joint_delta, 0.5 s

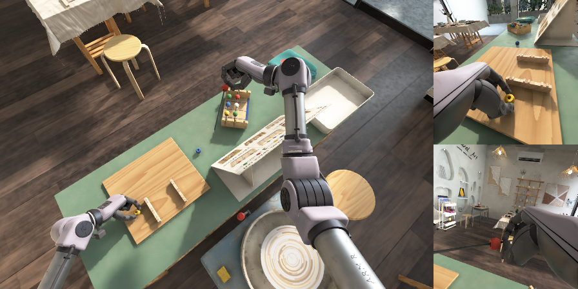R joints 47 -4 64 58 -71 -30, 700 -28 324, 2 67 -75, 71 52 48, 0, tips 14 39 108, 21 50 109, 5 44 69, -11 40 61, -27 39 55. L joints -22 33 104 67 -48 -14, 333 311 26, -11 -45 -89, -97 24 0, 7, tips 14 -28 124, 21 -58 125, 5 -43 69, -11 -40 61, -27 -38 56. Torso joints 605. Base. Head 0 65. Camera 221 0 857, 43 0 -90, 0 -100 0

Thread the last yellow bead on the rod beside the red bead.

R501500499500500500500t503504498i500496497m500500500r500501499l500500499 L491510571583518438493t503488497i499510496m500499495r500498495l500499497 B500500500
